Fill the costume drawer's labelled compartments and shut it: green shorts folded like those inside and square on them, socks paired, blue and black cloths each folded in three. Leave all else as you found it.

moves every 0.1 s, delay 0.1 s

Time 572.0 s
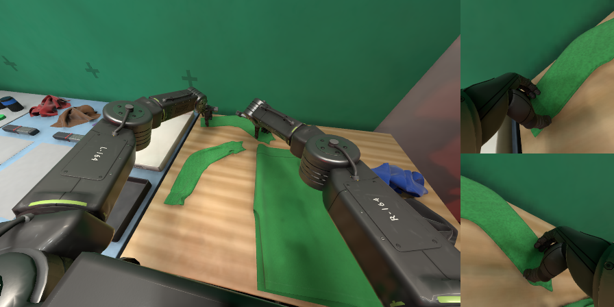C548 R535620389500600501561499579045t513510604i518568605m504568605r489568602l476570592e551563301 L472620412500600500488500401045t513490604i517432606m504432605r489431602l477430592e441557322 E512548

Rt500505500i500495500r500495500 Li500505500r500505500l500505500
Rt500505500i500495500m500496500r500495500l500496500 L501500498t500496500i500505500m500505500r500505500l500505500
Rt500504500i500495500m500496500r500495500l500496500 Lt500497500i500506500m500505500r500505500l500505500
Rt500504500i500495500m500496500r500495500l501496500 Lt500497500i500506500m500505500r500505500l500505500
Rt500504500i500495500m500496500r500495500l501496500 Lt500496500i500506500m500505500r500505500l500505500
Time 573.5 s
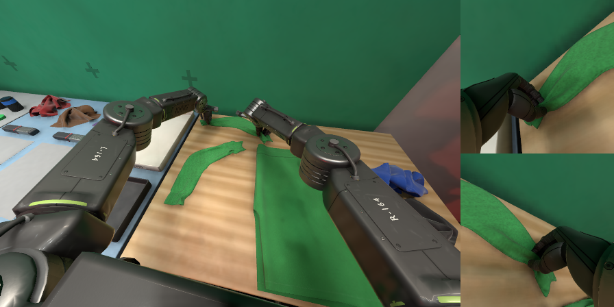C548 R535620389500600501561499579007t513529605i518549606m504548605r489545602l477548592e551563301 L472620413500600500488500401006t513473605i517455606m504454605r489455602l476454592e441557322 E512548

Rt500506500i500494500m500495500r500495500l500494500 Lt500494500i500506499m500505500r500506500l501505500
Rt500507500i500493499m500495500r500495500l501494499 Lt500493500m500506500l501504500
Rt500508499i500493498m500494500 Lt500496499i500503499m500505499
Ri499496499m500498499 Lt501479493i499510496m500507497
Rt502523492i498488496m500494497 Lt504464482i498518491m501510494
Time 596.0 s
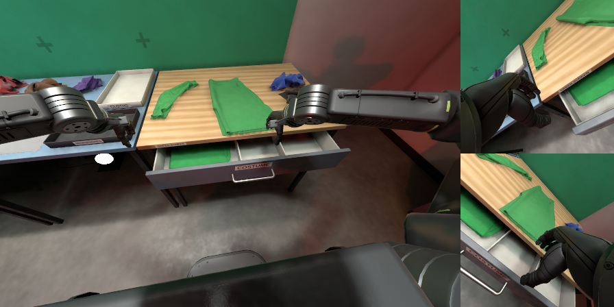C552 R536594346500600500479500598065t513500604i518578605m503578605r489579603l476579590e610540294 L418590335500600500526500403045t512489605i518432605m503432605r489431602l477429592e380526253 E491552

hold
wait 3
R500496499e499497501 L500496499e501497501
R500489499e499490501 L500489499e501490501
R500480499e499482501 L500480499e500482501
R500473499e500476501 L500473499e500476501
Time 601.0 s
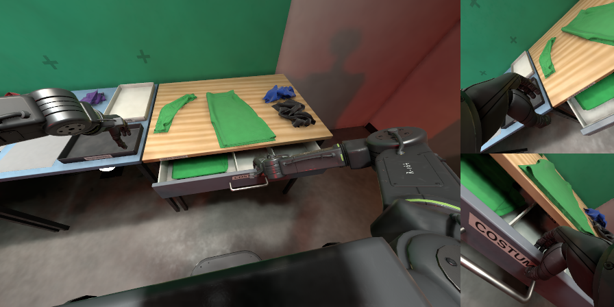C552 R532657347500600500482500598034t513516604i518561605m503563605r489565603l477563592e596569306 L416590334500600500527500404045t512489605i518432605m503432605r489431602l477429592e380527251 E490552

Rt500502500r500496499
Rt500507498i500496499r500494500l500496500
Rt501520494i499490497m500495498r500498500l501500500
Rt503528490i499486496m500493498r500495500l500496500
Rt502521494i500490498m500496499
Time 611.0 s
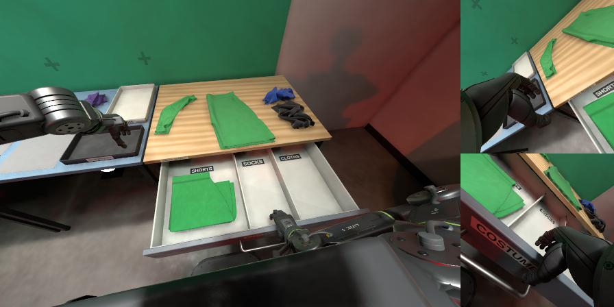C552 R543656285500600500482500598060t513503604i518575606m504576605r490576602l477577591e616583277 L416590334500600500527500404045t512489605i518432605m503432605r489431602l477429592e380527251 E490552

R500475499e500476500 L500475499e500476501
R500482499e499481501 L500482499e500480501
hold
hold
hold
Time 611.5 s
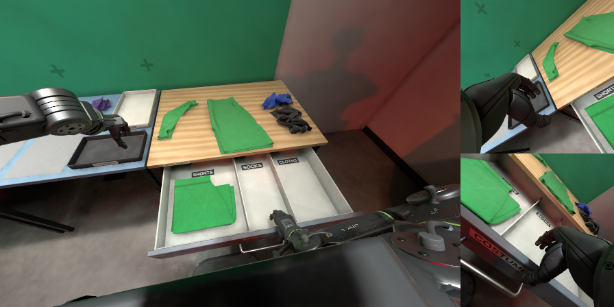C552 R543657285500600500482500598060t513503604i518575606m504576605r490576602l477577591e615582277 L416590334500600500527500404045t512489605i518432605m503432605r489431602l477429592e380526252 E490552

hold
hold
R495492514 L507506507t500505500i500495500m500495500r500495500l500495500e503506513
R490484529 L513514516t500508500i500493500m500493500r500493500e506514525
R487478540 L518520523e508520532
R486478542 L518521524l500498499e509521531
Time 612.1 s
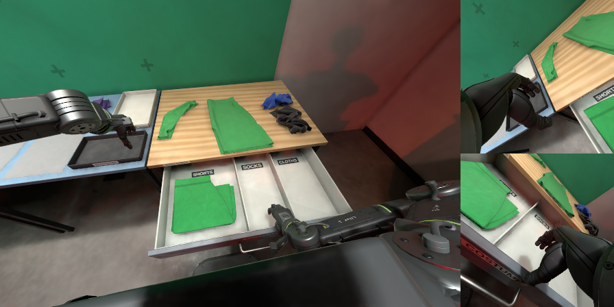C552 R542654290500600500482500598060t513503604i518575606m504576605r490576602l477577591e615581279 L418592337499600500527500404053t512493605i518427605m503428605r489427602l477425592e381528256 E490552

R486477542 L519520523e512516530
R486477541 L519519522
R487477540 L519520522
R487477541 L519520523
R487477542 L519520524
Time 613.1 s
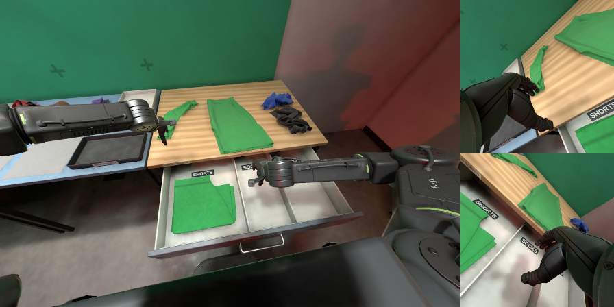C552 R528636328500600500482500598060t513503604i518575606m504576605r490576602l477577591e605573296 L435611358499600500526500403060t512497605i518425605m503425605r489424602l477426592e395540281 E490552

R474492550 L513514516500502500500
R475492549 L513514516500502500500
R475492549e468497524 L513514516500502500500e518509516
R475493549e466496523 L513514516501502499500e519509515
R475493549 L513513516501502500500
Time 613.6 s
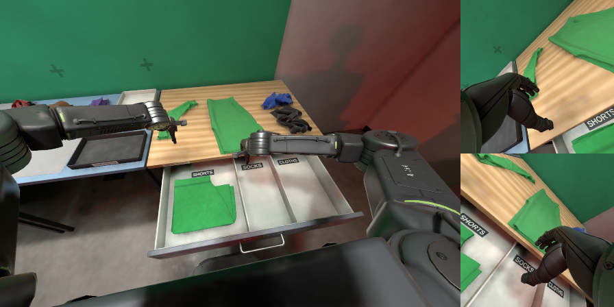C552 R516633351500600499482501598060t513503604i518575606m504576605r490576602l477577591e592573308 L441618366499600499523499403060t512497605i518425605m503425605r489424602l477426592e403544288 E490552

R475493550 L513513516501502500500
R475493550 L513514516500502500500
R475493550 L513514516500502500500
R475493549e453496515 L513514515501502500500
R476493546e451496513 L513513514501502500500
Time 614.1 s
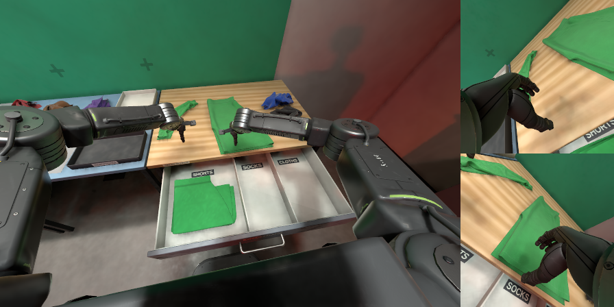C552 R503630377500600499482501598060t513503604i518575606m504576605r490576602l477577591e575571316 L447625375500600499520499402060t512497605i518425605m503425605r489424602l477426592e412549293 E490552

R484495531e465497508 L509509509
R493498514
hold
hold
hold
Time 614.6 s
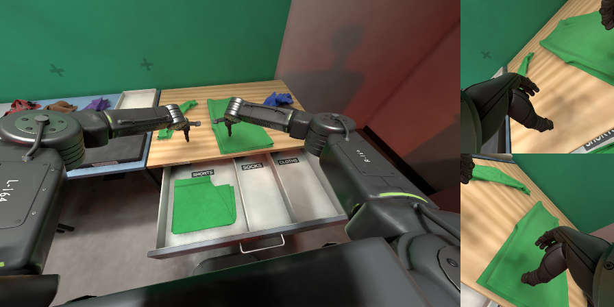C552 R497628387500600500482500598060t513503604i518575606m504576605r490576602l477577591e562570319 L450628378500600500518500402060t512497605i518425605m503425605r489424602l477426592e417553296 E490552

hold
hold
L499499500
hold
hold
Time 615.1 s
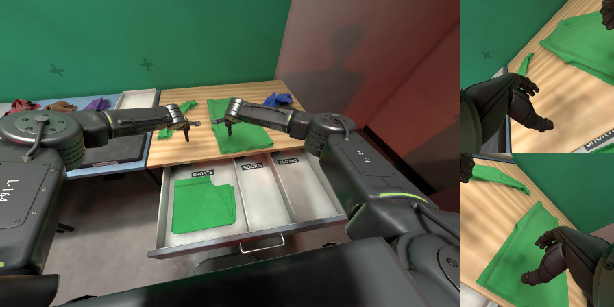C552 R498628387500600500482500598060t513503604i518575606m504576605r490576602l477577591e562570319 L450628378500600500518500402060t512497605i518425605m503425605r489424602l477426592e417553296 E490552

hold
hold
B505495500
B514485500
B524475500
L504502503 B531466499
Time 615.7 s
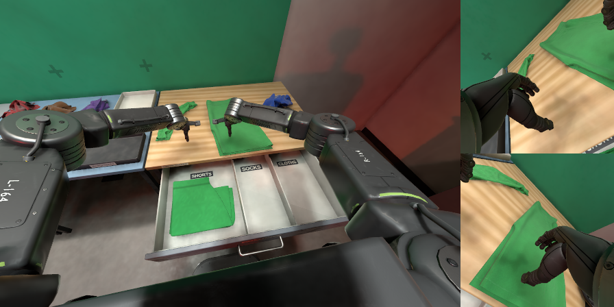C552 R498628388500600501482499598060t513503604i518575606m504576605r490576602l477577591e563570320 L450628380500600500518500402060t512497605i518425605m503425605r489424602l477426592e418553297 E490552

B537460499
L501499499500500500500 B540456499
B541456500
B539458500
B535463499
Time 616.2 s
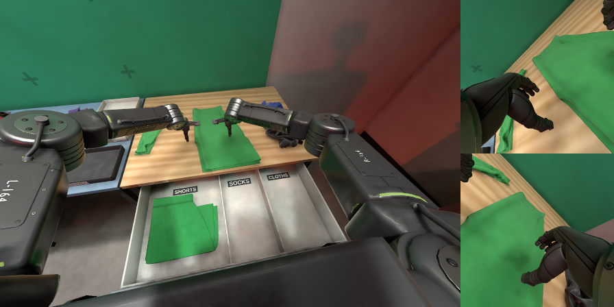C552 R497628387500600500482500598060t513503604i518575606m504576605r490576602l477577591e560570316 L449628378500600500518500402060t512497605i518425605m503425605r489424602l477426592e415553293 E490552

L499499498 B528469499
B520478500
B511488500
hold
hold
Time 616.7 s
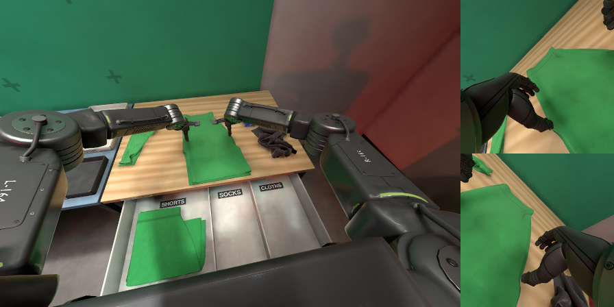C552 R497629386500600500482500598060t513503604i518575606m504576605r490576602l477577591e561570318 L449628378500600500518500402060t512497605i518425605m503425605r489424602l477426592e415553294 E490552

hold
hold
hold
R501500500
hold
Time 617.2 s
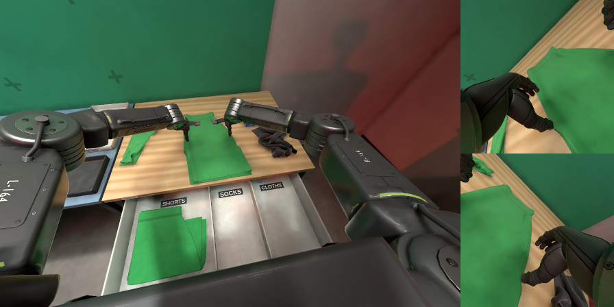C552 R498628387500600500482500598060t513503604i518575606m504576605r490576602l477577591e562570319 L450628379500600500518500402060t512497605i518425605m503425605r489424602l477426592e417553296 E490552

hold
hold
hold
hold
R500511499 L501511499
R499522499 L501522498
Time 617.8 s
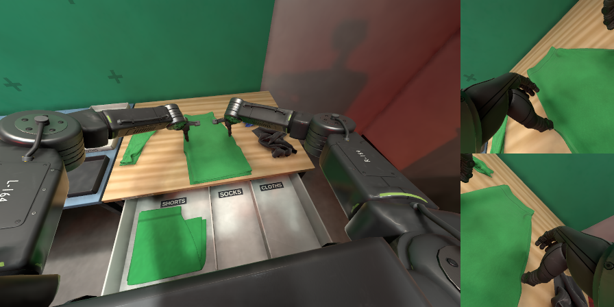C552 R497628387500600500482500598060t513503604i518575606m504576605r490576602l477577591e562570319 L450628378500600500518500402060t512497605i518425605m503425605r489424602l477426592e417553296 E490552

R499530499 L501530498
R499531499 L501531499
R499531499 L501532499
R499530499 L502530498
R500523499 L501523498
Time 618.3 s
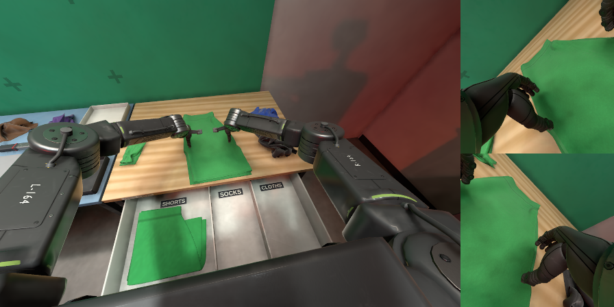C552 R497641387500600500482500598060t513503604i518575606m504576605r490576602l477577591e558576318 L450641379500600500518500402060t512497605i518425605m503425605r489424602l477426592e420562297 E490552

R500515498 L501515498e510510502
R501510498 L501509499
R500508499 L500508499
R500508499 L500508499
R500508499 L500508498
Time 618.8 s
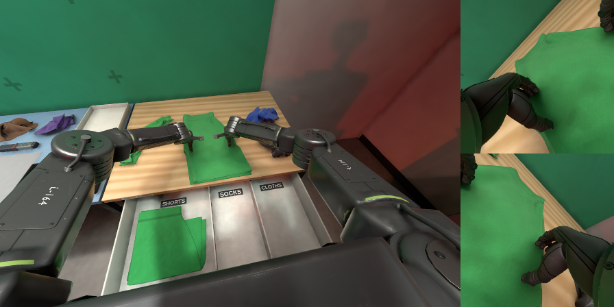C552 R497648387500600500482500598060t513503604i518575606m504576605r490576602l477577591e555580316 L450648379500600500518500402060t512497605i518425605m503425605r489424602l477426592e424566297 E490552

R500508498 L500507498e503513498
R501508498 L500507498t500501500i500501500r500501500l499498500e503514498
R500507498 L500508498t500496500i500503500m500502500r500506500l499503500
R500507499 L500508499t501491500i500506500m500503500
R500505499 Lt501489500i500506500m500504500l500503500
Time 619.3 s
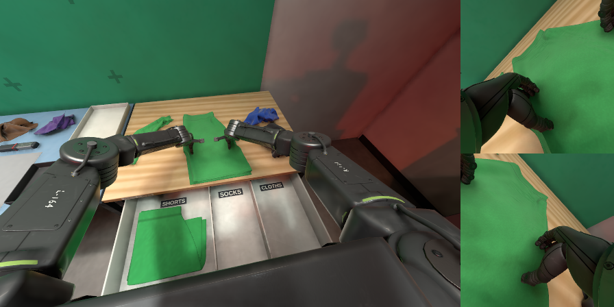C552 R497652387500600500482500598060t513503604i518576606m504576605r490576602l477577591e554582316 L450652379500600500518500402059t512497605i518426605m503425605r489426602l477426592e425571296 E490552

Lt501492500r500503500l500502500
Rm499499500 Lt500495500m500503500r500504500l500503500
Lt500497500m500503500r500504500l500504500
Lt500498500
Rt500504500i500498499m500497500r500497500l500497501 Lt500495500i500504500m500503500r500502500
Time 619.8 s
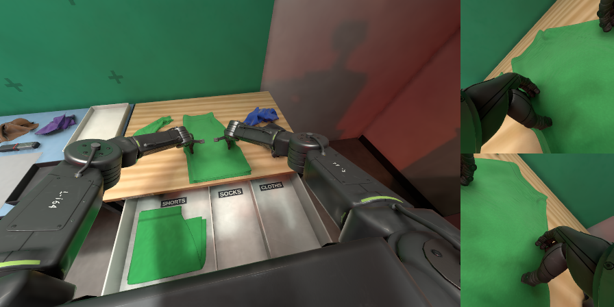C552 R496653388500600501482499598061t512503604i517575605m503576605r490576602l477577591e553583316 L450653380500600500518500402051t512493605i518429605m503428605r489433602l477432592e425572297 E490552

Rt500506500i500496500m500495500r500495500l500495501 Lt501481498i500511500m500506500
Ri500495500r500495500 Lt503467493i499518498m500510499
Rt501506500i500494500m500495500r500495500l500496500 Lt504459486i499524495m500514498r500503500l500503500
Rt501506500i500494500m500495500r500495500l500496500 Lt504466485i499524493m500516497r500508500l500508500
Ri500494500r500495500l500496500 Lt502480489i500521493m500514497r500511500l500511500
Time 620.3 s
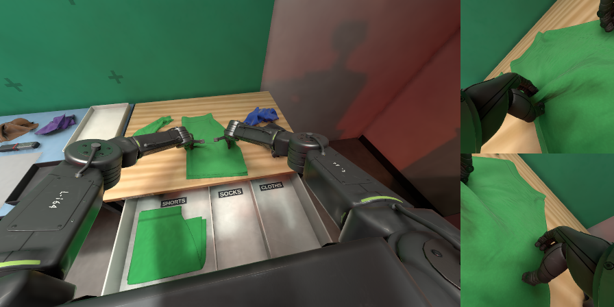C552 R496653388500600501482499598055t512505604i517572605m503573605r490571602l477572592e553583316 L450653380500600500518500402013t515466600i517442604m503439604r489435602l477434592e425572297 E490552

Rt500506501i500494501m500495501r500495500l500496500 Lt502485492r500510500l500510500
Rt500506500r500495500l500496500 Lt502483491i500520494m501511498r500508500l500507500
Ri500495500m500495500r500495500l500496500 Lt502482490i499521493l501505500
Rm500495500r500495500l500496500 L500503498t502480489i499522492m500511497r500505500l501504500
Rt500506500i501494499m500495500r500495500l500496500 Lt502479488i500522492m500511496r500505500l500504500
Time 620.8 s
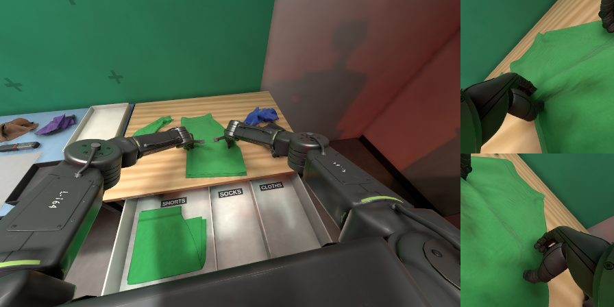C552 R496653388500600501482499598046t512508604i517567606m503567605r490562602l477564592e553583316 L450653380500600501518501402003t515462599i516446605m504447604r489448602l477448592e425572297 E490552

Rm500495500r500495500l500496500 Lt502478487i501523491m500511496r500505500
Rt500506500i500495500m500495500r500495500l500496500 Lt502477487m501512496r501505499l500503500
Ri500496500m500495500r500495500l500495500 Lt501476486
Rt501506500i500496500m500495500r500495500l500495500 Li499524490m501511495r500504499l500502500
Rt500506500i500495500m500495500r500495500l500495500 Lt502476485m501511495r500504499
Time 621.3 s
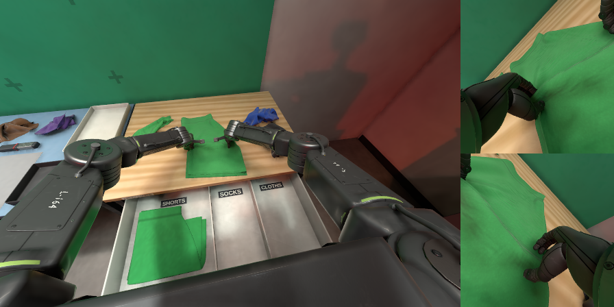C552 R496653388500600501482499598039t512511604i518562605m503562605r490555602l477557592e552583316 L450653380500600501518501402002t516463600i516447605m503449605r490451603l477452592e425572297 E490552

Rt500506500m500495500r500495500l500494500 Lt502475485
Rt500506500i500495500m500495500r500495500l500494500 Lm500512495l500501500
Rt500507500i500495500m500495500r500495500l500494500 Li499524490
Ri500495500m500495500r500495500l500494500 Li499525489r500504499l501501500
Rt500507500i500494500m500495500r500494500l500494500 Lt501474484m501512495l501501500
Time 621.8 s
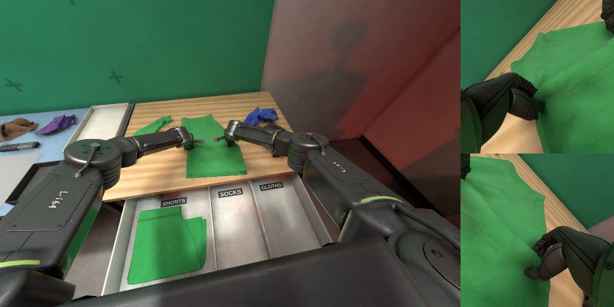C552 R496653388500600501482499598031t512514605i518558606m503557605r490547602l476548592e553583316 L450653380500600501518501402002t516463601i516447606m503450605r489453603l476453592e425572297 E490552

Rt500508500i500494500m500495500r500494500l501494500
Rt500508500i500494500m500495500r500494499l501494499 Ll500501500
Rt500504500i500493500m500494500r500495499 Li501525489r501503499
Ri500492499m500494500
Ri500491499m500494500 Lm501512495
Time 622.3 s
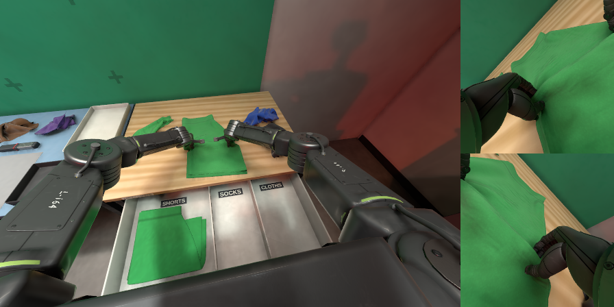C552 R496653388500600501482499598023t513517605i518553606m503552606r489540602l477540592e552583316 L450653380500600501518501402002t516463601i516447606m503450605r489453603l477454592e425572297 E490552

Rt500504499i500491499m500494499 Lt502473484
Ri500492499m501499499
Ri500493498 Li500526489r500504499l500501499
Rt501522495i499489496m501495498r500501500l500501500 Lt502473483
Rt503537487i498482491m500490496 Lm502512494l500501500
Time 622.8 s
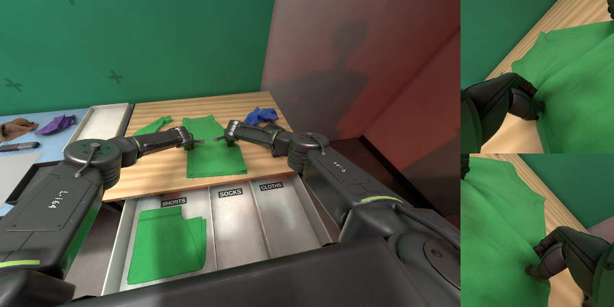C552 R496653388500600501482499598018t513516605i519545606m504548605r490538602l477540591e552583316 L450653380500600501518501402002t516463601i517447606m502451605r489454603l477455592e425572297 E490552

Rt505545478i497478487m500488494 Lm502512494
Ri497478488m500490495r500499500 Lt501472483
Rt506538479m501490495l500499500 Lm500513494
Ri497477488m502490496 Lr501503499
Rt506539479i497476487m502489496
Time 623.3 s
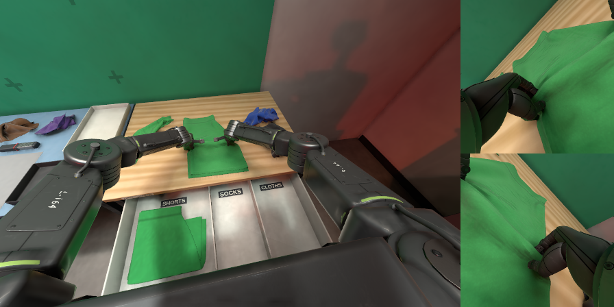C552 R496653388500600501482499598005t512526604i518543606m502544604r489540603l477540591e553583316 L450653380500600501518501402002t517463601i518447606m503451606r489455603l477456592e425572297 E490552

Li498527488l500501500
Rm500489495 Lr501504499
Rt506540478i496475486m500489495 Lt501471482
hold
Rt506541477m501488494
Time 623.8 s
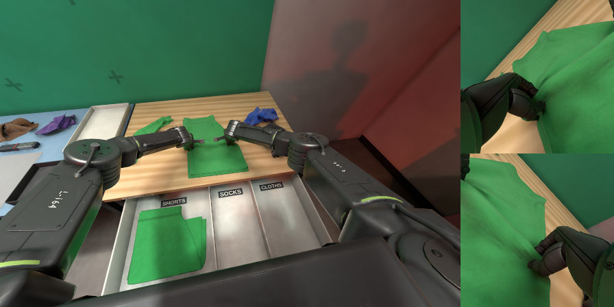C552 R496653388500600501482499598004t512526604i518542606m502542605r489540603l477540591e553583317 L450653380500600501518501402001t517464601i518448606m503451606r489455604l477457592e425572297 E490552

hold
hold
Rm501488494 Lm501513494
hold
hold
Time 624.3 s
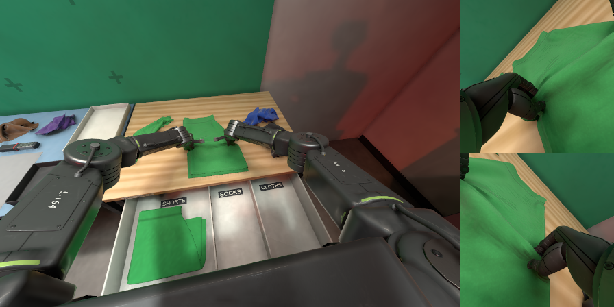C552 R496652388500600501482499598004t513526604i518542605m503542605r489540603l477540591e553583317 L450653380500600501518501402001t517464601i518448606m502452606r489455604l477457592e425572297 E490552

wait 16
R502501499 L500500498
R502496499 L500495498
R502491499e505492503 L500490498l500501500
R501486498 L500486498t501470481i498527487r500504499
R501484498 L500484498
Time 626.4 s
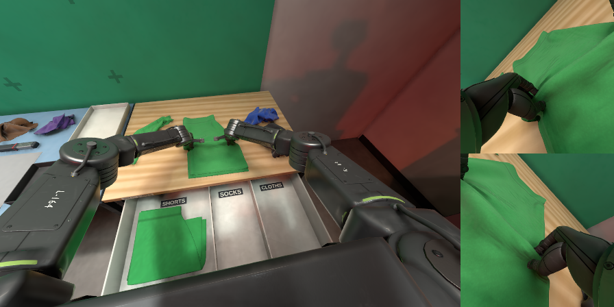C552 R497651387500600500482500598004t513526604i518542605m502542605r489540603l477540591e554581316 L450651379500600500518500402001t517464602i518448607m502452606r489456603l477457592e424570296 E490552

R501484498t506542477 L500484498
R500485498 L500485498m502512494
R500485498t506542476 L500485499
R500485499m502487493 L500485499i498528487
R501485499 L500485498m503512494
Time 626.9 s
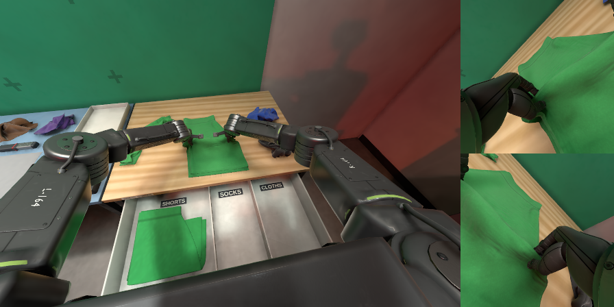C552 R497645387500600500482500598004t513526605i518542605m502542605r489540603l477540591e557578317 L450645379500600500518500402001t517464602i518448606m501453606r489457604l477458592e421566296 E490552

R500485499 L500485498t501469481
R500485498 L500485498
R500485498 L500485498m501513493l500501500
R501486499 L500486498t501469480
R501490499 L500490499
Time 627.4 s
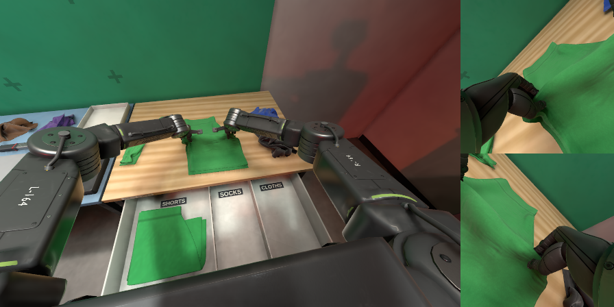C552 R497638387500600500482500598004t513526605i518542605m504542606r489540603l477540591e559575318 L450638378500600500518500402001t518464602i518448607m504453606r489457603l477458592e419562296 E490552

R501495499500499500500 Lr501503499
R500498498
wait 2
L500499498
hold
R501495498 L500494498e502494501
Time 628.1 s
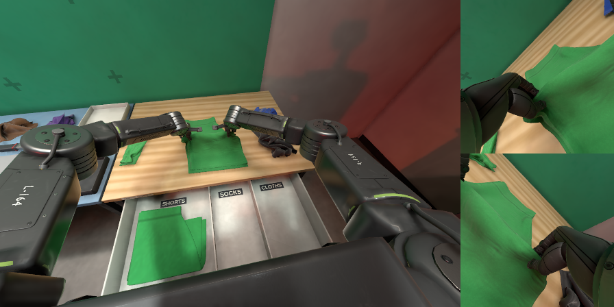C552 R497636387500600500481500598004t513526605i518542605m504542606r489540603l477540591e560574318 L450636378500600500518500402001t518464602i518448607m504453606r489458603l477459592e418561296 E490552

R501487497 L500487496
R501480495 L501480495
R501477494 L501477494
R501476494 L501476494
R501476494 L501476494
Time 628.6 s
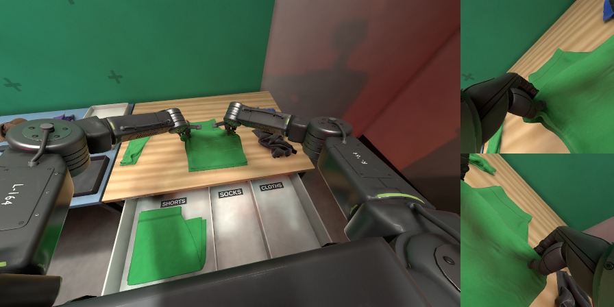C552 R497631386500600500481500598004t513526605i518542605m504542606r489540603l477540591e562572319 L451631377500600500518500402001t518464602i518448607m504453606r489458603l477459592e416557295 E490552

R501476494e505486503 L501477494
R501476494 L501476494
R502476494 L500476494
R501476494 L501476494e497485498
R502476495 L501477494
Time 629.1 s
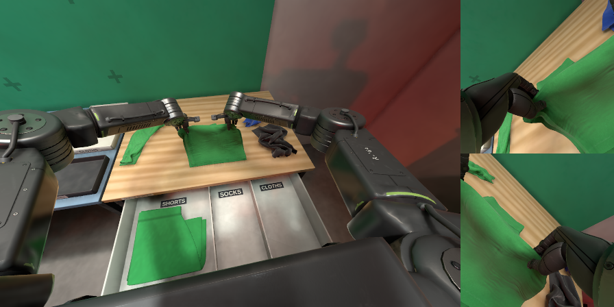C552 R497620384500600500481500598004t513526605i518542605m504542606r489540603l477540591e566566319 L451620375500600500518500402001t518464602i518448607m504453606r489458603l477459592e412550294 E490552

R501476494 L501476494
R501477493 L501477493
R501477491 L501478490
R502478489 L501478489
R503479487 L502478488
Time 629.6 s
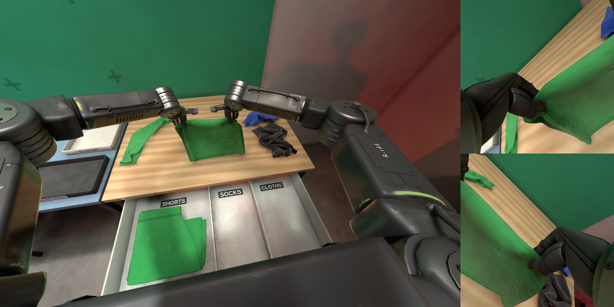C552 R498609382500600500481500598004t513526605i518542605m504542606r489540603l477540591e568561320 L451610373500600500518500402001t518464602i518448607m504453606r489458603l477459592e410544292 E490552

R502479487 L503478487
R502478488e505486500 L502479487
R502478488e505482500 L502479487
R502478487e505477500 L502479488
R503479487e505475499 L502478488e498494498
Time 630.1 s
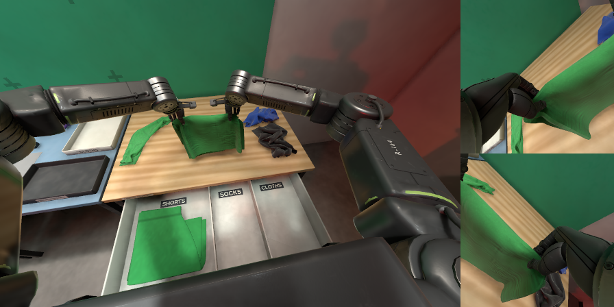C552 R499600377500600500481500598004t513526605i518542605m504542606r489540603l477540591e572556319 L452601368500600500518500402001t518464602i518448607m504453606r489458603l477459592e406539289 E490552

R503479487e504474499 L502478487e497486494
R502478488e503474498 L502478487e498486495
R502478488e503474497 L502478487e497486494
R502482490e503480497 L502483489
Re499488499 L501490494
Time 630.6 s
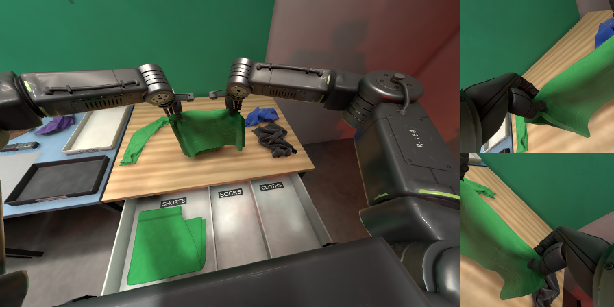C552 R500591371500600500481500598004t513526605i518542605m504542606r489540603l477540591e575544318 L453591362500600500518500402001t518464602i518448607m504453606r489458603l477459592e404533286 E490552

R501496497
hold
L500499499
hold
hold
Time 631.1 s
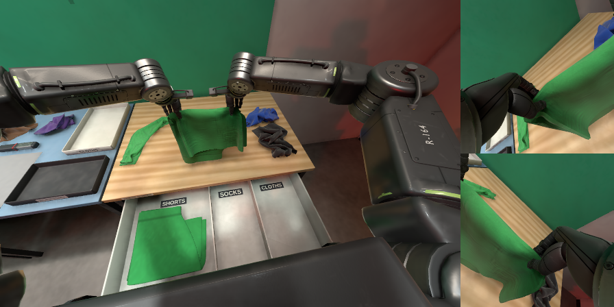C552 R500588370500600500481500598004t513526605i518542605m504542606r489540603l477540591e575541318 L454588361500600500518500402001t518464602i518448607m504453606r489458603l477459592e404531285 E490552

hold
R500498498 L500498498
hold
L501498498
hold
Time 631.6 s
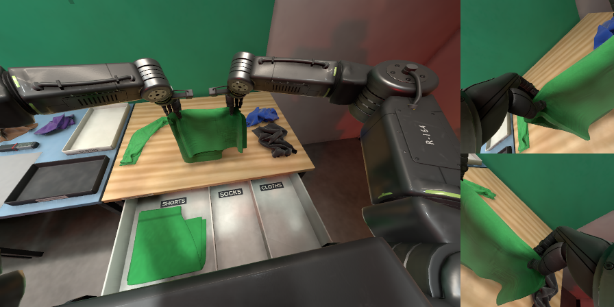C552 R500588370500600500481500598004t513526605i518542605m504542606r489540603l477540591e575541318 L454588361500600500518500402001t518464602i518448607m504453606r489458603l477459592e404531285 E490552

hold
hold
hold
hold
hold
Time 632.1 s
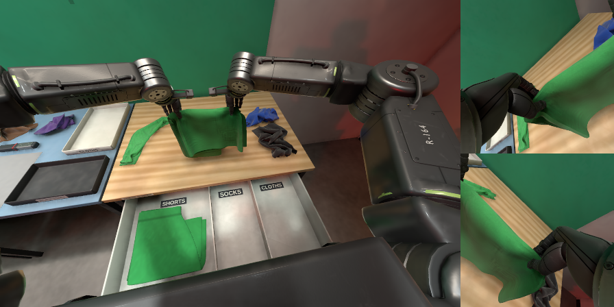C552 R500588370500600500481500598004t513526605i518542605m504542606r489540603l477540591e575541318 L454588361500600500518500402001t518464602i518448607m504453606r489458603l477459592e404531285 E490552

hold
hold
hold
hold
hold
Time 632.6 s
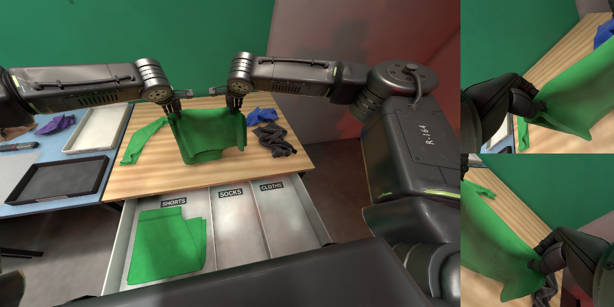C552 R500588370500600500481500598004t513526605i518542605m504542606r489540603l477540591e575541318 L454588361500600500518500402001t518464602i518448607m504453606r489458603l477459592e404531285 E490552

hold
hold
hold
hold
hold
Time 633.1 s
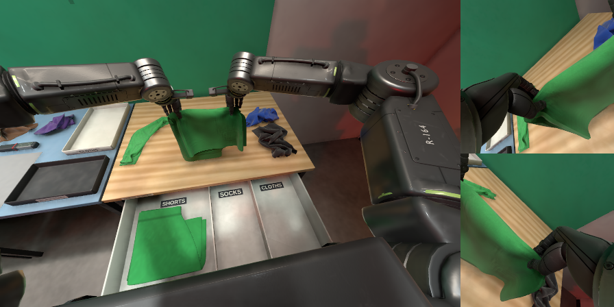C552 R500588370500600500481500598003t513526605i518542605m504542606r489540603l477540591e575541318 L454588361500600500518500402001t518464602i518448607m504453606r489458603l477459592e404531285 E490552

hold
hold
hold
hold
hold
